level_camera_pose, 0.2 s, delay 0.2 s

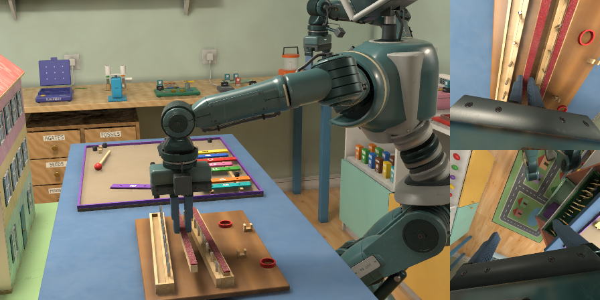R 297 277 1951, 0 100 0, -55 0 -84, 110. L -89 441 1070, 0 100 0, 98 0 19, 11. Base. Camera 505, 0 26 96, 100 2 0
R574569738500600500445500416110 L478610517500600500598500519011 B500500500

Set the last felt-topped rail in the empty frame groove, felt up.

L469601517500600501599500516000
